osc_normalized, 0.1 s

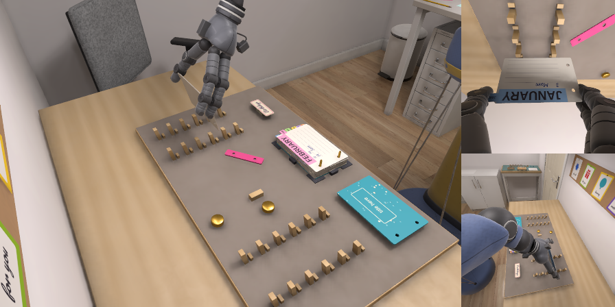R 908 -318 152, 59 4 -80, 2 100 6, 152, tips 0 -96 173, 15 81 179, -15 87 179. Base. Camera 1160 327 571, -35 -66 -67, -87 50 -3

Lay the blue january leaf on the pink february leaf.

[-0.099, 0.089, 0.017, 0.000, 0.000, 0.000, -0.88, 0.000, 0.000, 0.000, 0.000, 0.000, 0.000, 0.000, 0.000, 0.000, 0.000, 0.000, 0.000]
